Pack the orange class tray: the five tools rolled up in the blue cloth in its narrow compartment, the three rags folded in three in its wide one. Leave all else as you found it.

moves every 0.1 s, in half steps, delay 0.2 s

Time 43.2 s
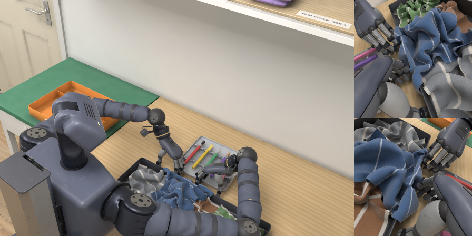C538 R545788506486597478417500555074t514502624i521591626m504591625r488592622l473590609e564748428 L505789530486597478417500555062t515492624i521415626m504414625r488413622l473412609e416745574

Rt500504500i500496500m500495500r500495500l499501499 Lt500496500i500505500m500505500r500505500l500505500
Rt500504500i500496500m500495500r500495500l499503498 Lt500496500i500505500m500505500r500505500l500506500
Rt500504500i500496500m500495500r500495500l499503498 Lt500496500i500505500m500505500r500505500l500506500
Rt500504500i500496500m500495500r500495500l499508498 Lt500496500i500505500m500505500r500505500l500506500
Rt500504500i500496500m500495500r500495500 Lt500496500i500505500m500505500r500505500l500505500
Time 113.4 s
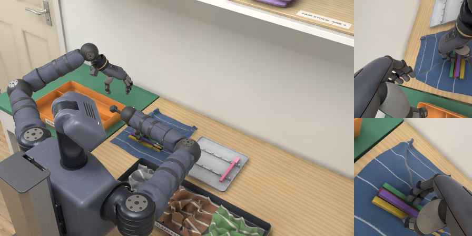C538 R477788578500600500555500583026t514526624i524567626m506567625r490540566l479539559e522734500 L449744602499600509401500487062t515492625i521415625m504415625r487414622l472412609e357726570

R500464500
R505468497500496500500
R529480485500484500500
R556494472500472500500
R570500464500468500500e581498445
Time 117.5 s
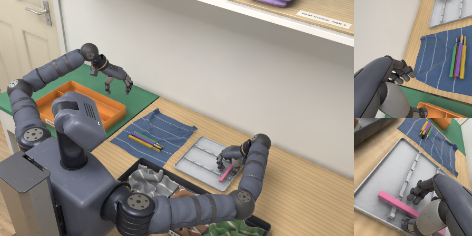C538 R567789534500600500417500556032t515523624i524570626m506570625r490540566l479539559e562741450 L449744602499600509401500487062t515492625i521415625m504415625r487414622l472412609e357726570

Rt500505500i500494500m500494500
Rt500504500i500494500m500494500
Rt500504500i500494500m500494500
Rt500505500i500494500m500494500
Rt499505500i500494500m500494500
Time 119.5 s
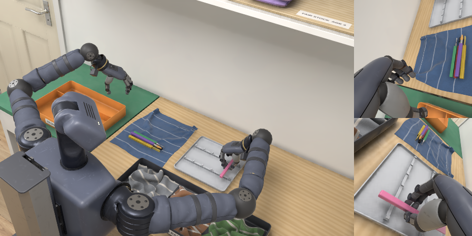C538 R567781534500600500417500556007t515534624i524556626m507557626r491540558l479540553e562739450 L449744602499600509401500487062t515492625i521415625m504415625r487414622l472412609e357726570

R444496531500528500500r499501499l500501499
R439502535500532500500
R439502535500532500500
R438502533500532500500r500502499
R438500533500532500500
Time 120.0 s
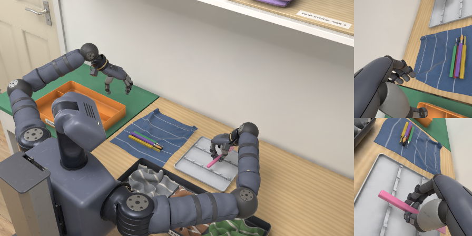C538 R555778541500600500431500573007t515534624i524556626m507557626r490542556l478542551e563736448 L449744602499600509401500487062t515492625i521415625m504415625r487414622l472412609e357726570

R438500533500532500500e498486511
R439502535500532500500e497480517
R440500533501534502500e495486521
R440500533501534502500e492486527
R438500533500532500500e490484531
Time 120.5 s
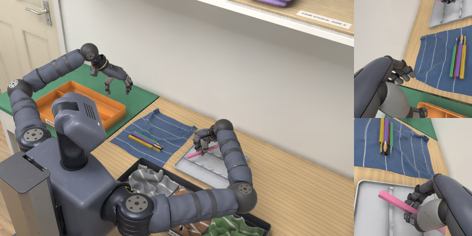C538 R538778550500600499456501590007t515534624i524556626m507557626r490543555l478542551e563733451 L449744602499600509401500487062t515492625i521415625m504415625r487414622l472412609e358726570

R438502533500532500500
R439500535500532500500
R439500535500532500500
R439500535502532499500
R439500535500534500500
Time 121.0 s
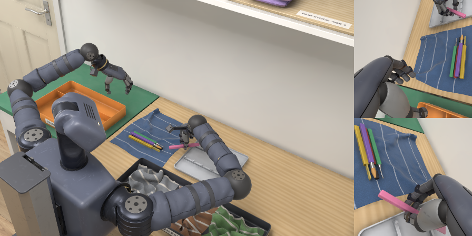C538 R521778559500600499485501599007t515534624i524556626m507557626r490543555l478542551e559730461 L449744602499600509401500487062t515492625i521415625m504415625r487414622l472412609e358726570

R438500533500534500500t503515495m499492496
R439500532500532500500
R440500533500532500500e456492559
R439500535500532500500e448492562
R438502533500532500500e442490561
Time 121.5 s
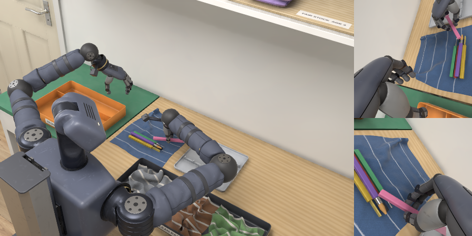C538 R504779568500600500515500599007t516534624i524556626m506557625r490543555l478542551e550728477 L449744602499600509401500487062t515492625i521415625m504415625r487414622l472412609e358726570

R438504533500532500500
R439500535502532499500
R439500535500532500500
R439500532500532500500
R452506526500524500500
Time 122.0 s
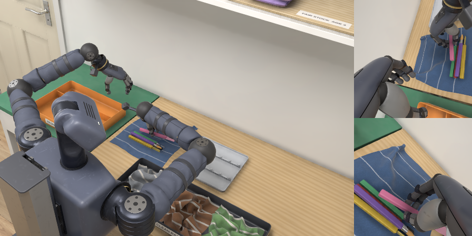C538 R488779578500600500544500590007t516534624i524556626m506557625r490543555l478542551e533727493 L449744602499600509401500487062t515492625i521415625m504415625r487414622l472412609e357726570

R476518511502512499500
R497526502
R503528498
R502522499
R500510500
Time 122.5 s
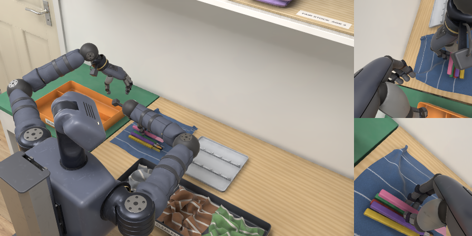C538 R480783582500600500557500582007t516534624i524556626m506556625r490543555l478542551e520729501 L449744602499600509401500487062t515492625i521415625m504415625r487414622l472412609e357726570

hold
hold
hold
hold
Rt501508498i499496499m500497499
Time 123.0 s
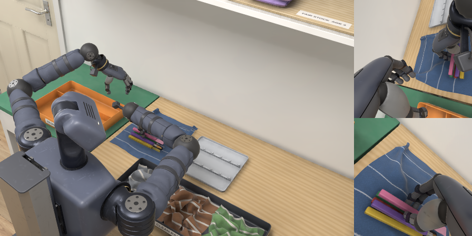C538 R480785582500600500557500582007t516534624i524556626m506556625r490543555l478542551e520731501 L449744602499600509401500487062t515492625i521415625m504415625r487414622l472412609e357726570

Rt501500500i500499500m500499500
Rt500498500i500501500m500502500
Rt500497500i500503500m500503500
Rt500497500i500504500m500504500
Rt500493500i500510500m500508500r500499502l500499501
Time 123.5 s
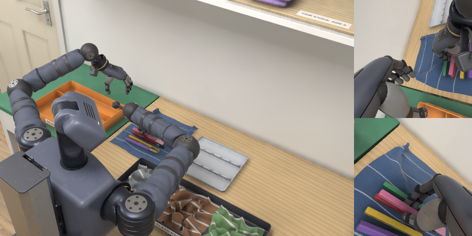C538 R480785582500600500557500582011t516532625i524557626m506558626r490543555l478542551e521731501 L449744602499600509401500487062t515492625i521415625m504415625r487414622l472412609e357726570

Rt500495500m500508500r500496503l500499503
Rt499497500r500499505l500499503
Rr500499504l501498506
Rr500500507
Rl500500503
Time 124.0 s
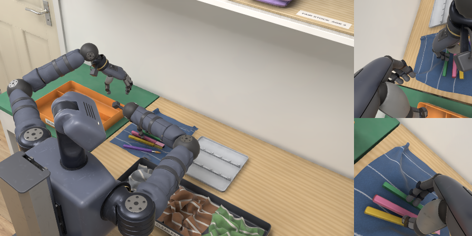C538 R480785582500600500557500582026t515526625i524567626m506567626r490541559l478541554e521731501 L449744602499600509401500487062t515492625i521415625m504415625r487414622l472412609e357726570

Rl500500502
Rr500500502l500500502
hold
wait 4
R500484500
R500468500
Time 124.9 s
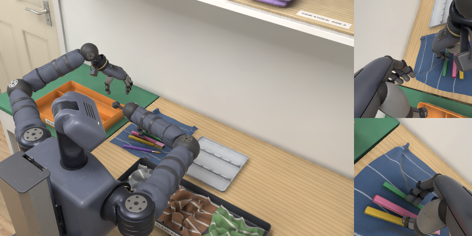C538 R480785582500600500557500582027t515526625i524568626m506568626r490540566l478539560e521731501 L449744602499600509401500487062t515492625i521415625m504415625r487414622l472412609e357726570

R500460500
R502462496500498500500
R510478479498488501500
R520492462500476500500
R524498454500470500500
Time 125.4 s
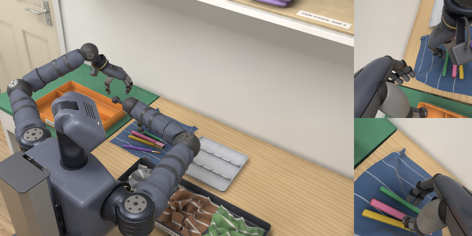C538 R480778582500600500556500583027t515526625i524568626m506568626r490540566l478539560e521727501 L449744602499600509401500487062t515492625i521415625m504415625r487414622l472412609e357726570

R524500450500470500500
R522500451500470500500
R522500451498470501500
R523500453498470501500
R523502453500470500500
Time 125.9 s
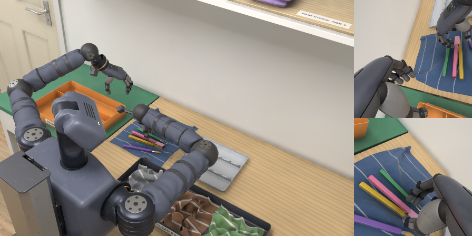C538 R485777570501600501533499594027t515526625i524568626m506568626r490540566l478539560e537728490 L449744602499600509401500487062t515492625i521415625m504415625r487414622l472412609e357726570

R522500451500470500500e547500448
R523500453498470501500e545498445
R523500453498470501500e540500446
R522500454500470500500e538504445
R522498454500470500500e535502445
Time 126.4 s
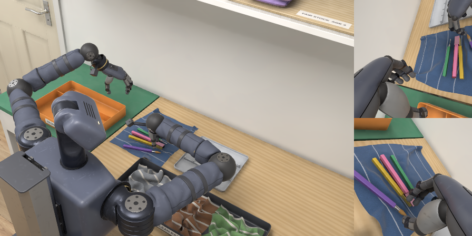C538 R492777557500600500505500600027t515526625i524568626m506568626r490540566l478539560e550728476 L449744602499600509401500487062t515492625i521415625m504415625r487414622l472412609e357725570

R521500456498472501500e530500448
R512500472500482500500
R503500491500494500500
hold
hold
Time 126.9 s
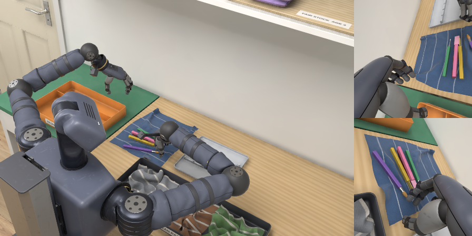C538 R497777546500600501480499598027t515526625i524568626m506568626r490540566l478539560e558729463 L449744602499600509401500487062t515492625i521415625m504415625r487414622l472412609e357726570

R507494495 L511518485502488496500t500504500i500496500m500496500r500496500l501498499
R515488490 L523536467503474491500t500512500i500487500m500488500r500488500l500491497
R518486490 L526544460502468489500t500518499i500483500m500481500r500482500l501488495
R516486491 L527542462502468489500t500517498i500486499m500483500r500486500l500488495
R515488490 L528544464503468491500r500492500l500492496
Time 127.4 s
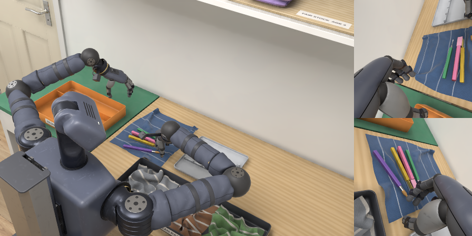C538 R498776545500600500480500598027t515526625i524568626m506568626r490540566l478539560e559728461 L451748599501600510403503477071t515496625i521410626m504410625r487409622l473409608e355727569

R518488490 L528544464503468491500i500497499r500496500l499494497
R518486490 L527542462504468488500
R515486490 L527544462504468488500
R513486491 L528544464502470489500
R513488491 L528544464502470489500
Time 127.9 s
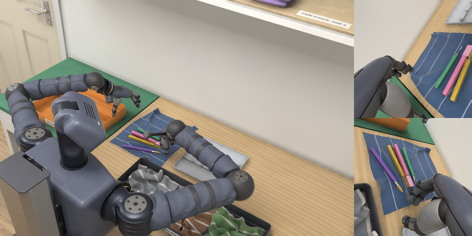C538 R503772542500600500480500598027t515526625i524568626m506568626r490540566l478539560e561727457 L459760589507599514415514450096t515512623i521397625m504394625r487393622l472396602e355730569

R516488491 L530542462502468489500
R518486490 L529542461502468489500e560524520
R517486489 L527542462502468489500
R513488491 L525542466503470491500
R508492494 L517538479503482493500
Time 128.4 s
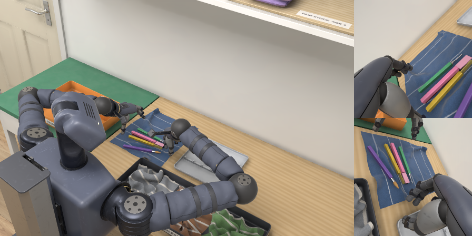C538 R507768540500600500480500598027t515526625i524568626m506568626r490540566l478539560e562725452 L467772579513597519435523428096t515513623i521395624m504394625r487393622l472396602e366737573

L507532493
L500530500500498500500
L498530501
L500530500
L500528500
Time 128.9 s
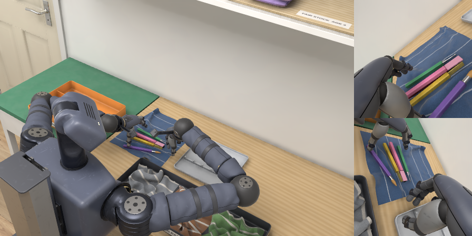C538 R509767538500600500480500598027t515526625i524568626m506568626r490540566l478539560e563725450 L471782574515596523447528420096t515513623i521395624m504394625r487393622l472396602e376744575

L505516507
L507504514
L511498517
L511498517
L511500517
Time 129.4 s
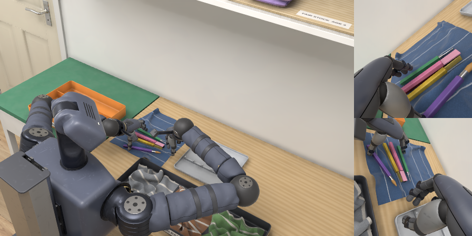C538 R509767538500600500480500598027t515526625i524568626m506568626r490540566l478539560e563725450 L472787576515596523447527420096t515513623i521395624m504394625r487393622l472396602e376747574

L511500517
L510500515e507492503
L510500515
L511500517
L510498515
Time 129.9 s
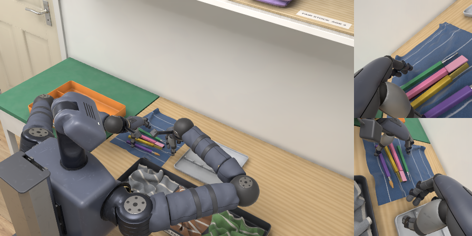C538 R509767538500600500480500598027t515526625i524568626m506568626r490540566l478539560e563725450 L475787580515596523447527420096t515513623i521395624m504394625r487393622l472396602e377746575

L505498511
hold
L500500500
hold
hold
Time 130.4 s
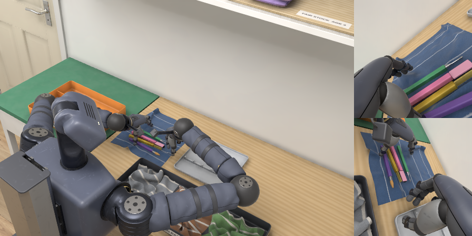C538 R509767538500600500480500598027t515526625i524568626m506568626r490540566l478539560e563725450 L477787583515596523447527420096t515513623i521395624m504394625r487393622l472396602e378746575

hold
hold
hold
hold
hold
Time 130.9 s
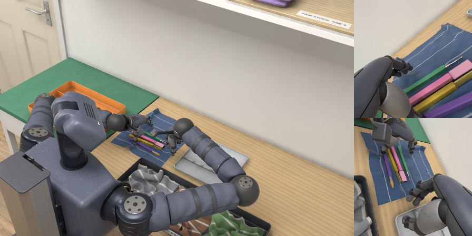C538 R509767538500600500480500598027t515526625i524568626m506568626r490540566l478539560e563725450 L477787583515596523447527420096t515513623i521395624m504394625r487393622l472396602e378746575

hold
hold
hold
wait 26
L501504502492500506500
L504508502483500511500
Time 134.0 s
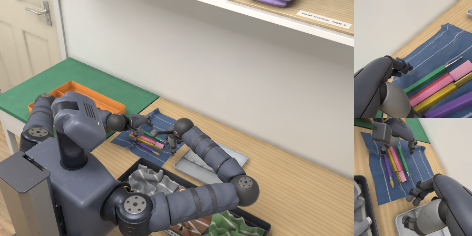C538 R509767538500600500480500598027t515526625i524568626m506568626r490540566l478539560e563725450 L477787583515596523447527420096t515513623i521395624m504394625r487393622l472396602e378746575

L507508503480500514500
L505510504479500515500
L505510507480500514500
L505508504481500511500
L503504501487500506500
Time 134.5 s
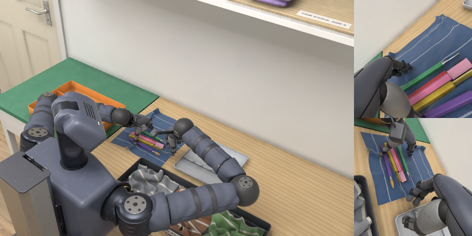C538 R509767538500600500480500598027t515526625i524568626m506568626r490540566l478539560e563725450 L477789584505599509445511417096t515513623i521395624m504394625r487393622l472396602e382744576

hold
L500500500
hold
hold
hold
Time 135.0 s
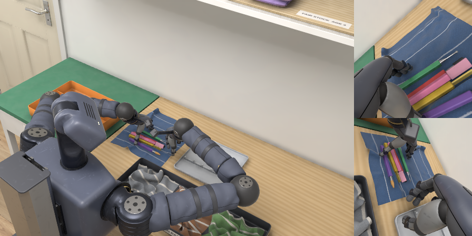C538 R509767538500600500480500598027t515526625i524568626m506568626r490540566l478539560e563725450 L478790584500600500445500416096t515513623i521395624m504394625r487393622l472396602e384744576

hold
Lt500487502i500507501m500508500r500508500l500505503
Lt500482502i500512501m500512500r500512500l500509505
L499500498t500489502i500511501m500512500
Lt500503500i500506499m500512500r500510499l500510504
Li500507499m500512500r500511500l500510503
Li500509500m500512500r500511500l500509502
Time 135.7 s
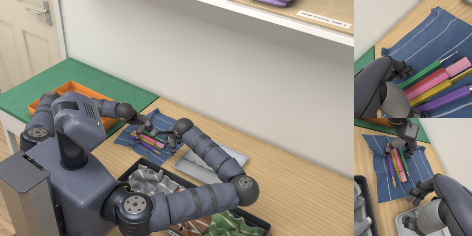C538 R509767538500600500480500598027t515526625i524568626m506568626r490540566l478539560e563725450 L478790584500600500445500416079t515499625i521407626m504404625r487404622l472403606e384744576

Li500510500m500510500r500510500l500508501
Li500504500m500505500r500505500l500505500
Li500504500m500504500r500504500
Lt500497501i500500499m500501500r500505500l500504500
Lt500493501i500503499m500502499
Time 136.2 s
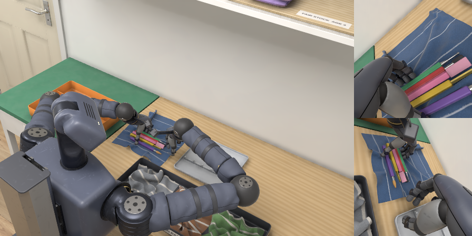C538 R509767538500600500480500598027t515526625i524568626m506568626r490540566l478539560e563725450 L478790584500600500445500416074t515507624i521418626m504419626r487418622l472417609e384744576

Lt500490501i500503499m500502499l500504500
Lt500491501i500503500
Lt500494500i500503500m500502500r500502500
L499500498t500496500i500503500m500503500r500503500l500502500
Lt500496500
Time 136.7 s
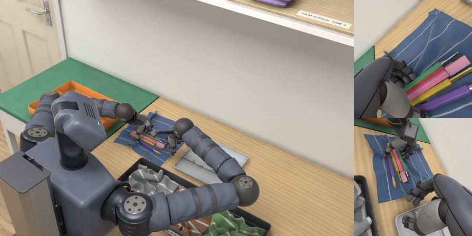C538 R509767538500600500480500598027t515526625i524568626m506568626r490540566l478539560e563725450 L478790584500600500445500416063t515498626i521421625m504421625r487423622l472422609e384744576

L498500497t500496500i500503500m500503500r500503500l500503500
Lt500496500i500503500m500503500
Li500503500r500502500l500502500
L497500499t500496500i500503500m500503500r500503500l500502500
Li500503500l501503500
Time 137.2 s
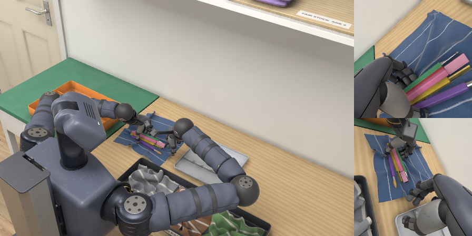C538 R509767538500600500480500598027t515526625i524568626m506568626r490540566l478539560e563725450 L478790583500600500445500416055t515494625i521424625m504424625r487427622l472425609e383744576

L499500498t500496500i500503500m500503500r500503500
L499500498t500496500i500503500m500503500r500503500l500503500
L498500497i500503500r500502499
Lt500495500i500503500l500502500
L499500498t500495499i500504499m500503499r500502500l500502500
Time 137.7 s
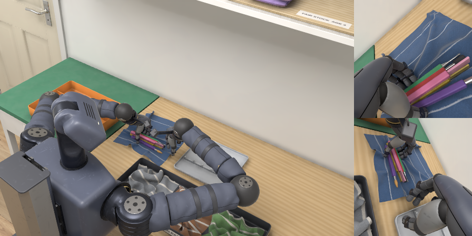C538 R509767538500600500480500598027t515526625i524568626m506568626r490540566l478539560e563725450 L477790583500600500445500416050t515492625i521427625m504428625r487429622l473428609e383744576

L499500498m500503500r501500500l500503500
L498502497t500495499i500493500m500492500r500490500l500491500
Lt500494500i501490501m500489501r501493500l501489500
L499500498t500494499i501489500m500489500r500491500
Lt500496499i500495500m500496500l500494500
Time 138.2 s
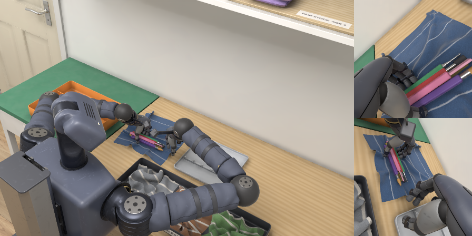C538 R509767538500600500480500598027t515526625i524568626m506568626r490540566l478539560e563725450 L477790582500600500445500416047t515490625i521428625m504429625r488429621l472430609e383744576

Li499500500m500501500
L500500500t499498500i500502500m500502500
Lt499499500i500502500
Lt499499501
Lt500500501i500501500
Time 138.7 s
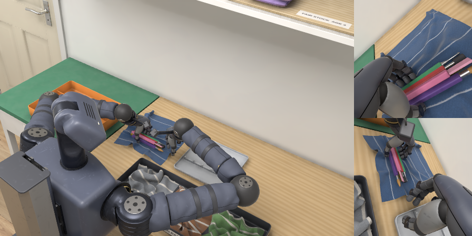C538 R509767538500600500480500598027t515526625i524568626m506568626r490540566l478539560e563725450 L477790582500600500445500416050t515484624i521419625m504420625r488420621l472418609e383744576

hold
hold
hold
Lt500500499
hold
